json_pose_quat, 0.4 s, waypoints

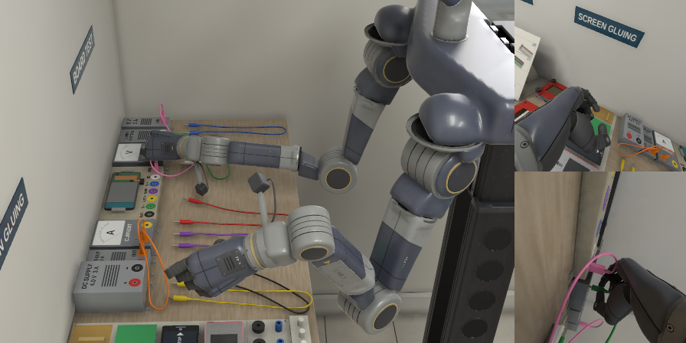R 637 -384 55, 24 -89 -39, 97 22 10, 0, tips 16 36 106, 19 56 108, 7 45 63, -10 43 56, -22 42 51. L 513 296 243, 50 -63 -59, -78 -62 0, 14, tips 17 -27 106, 17 -68 108, 6 -44 74, -10 -40 66, -21 -39 60. Base. Camera 430 1170 999, -3 -83 -55, -100 3 1
{"right": {"position": [0.637, -0.384, 0.055], "rotation": [0.456, 0.541, 0.635, -0.310], "gripper": 0.000, "thumb": [0.016, 0.036, 0.106], "index": [0.019, 0.056, 0.108], "middle": [0.007, 0.045, 0.063], "ring": [-0.010, 0.043, 0.056], "little": [-0.022, 0.042, 0.051]}, "left": {"position": [0.513, 0.296, 0.243], "rotation": [0.198, 0.803, -0.389, 0.406], "gripper": 0.014, "thumb": [0.017, -0.027, 0.106], "index": [0.017, -0.068, 0.108], "middle": [0.006, -0.044, 0.074], "ring": [-0.010, -0.040, 0.066], "little": [-0.021, -0.039, 0.060]}, "base": [0.000, 0.000, 0.000]}

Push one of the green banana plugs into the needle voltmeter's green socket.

{"right": {"position": [0.636, -0.384, 0.039], "rotation": [0.455, 0.541, 0.636, -0.310], "thumb": [0.021, 0.059, 0.090], "index": [0.023, 0.033, 0.090], "middle": [0.007, 0.046, 0.063], "ring": [-0.011, 0.042, 0.056], "little": [-0.021, 0.041, 0.052]}, "left": {"position": [0.514, 0.296, 0.243], "thumb": [0.016, -0.027, 0.107], "index": [0.018, -0.068, 0.108]}}
